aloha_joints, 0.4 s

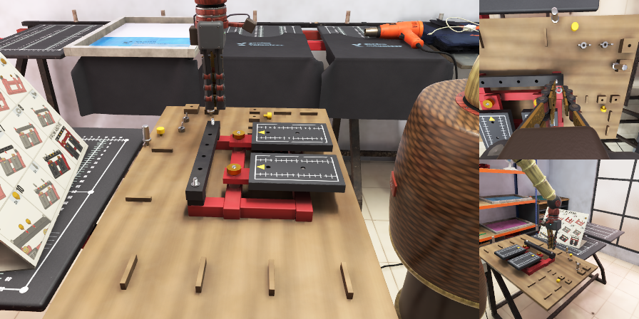R joints 9 19 34 87 0 41 -18, 604 -91 136, -1 -1 -100, 17 -99 0, 13. Torso joints 261. Camera 370 729 461, 18 -85 -50, -98 -21 -1
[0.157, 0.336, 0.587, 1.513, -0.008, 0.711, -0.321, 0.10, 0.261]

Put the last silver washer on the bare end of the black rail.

[0.142, 0.352, 0.588, 1.499, 0.000, 0.698, -0.322, 0.07, 0.261]
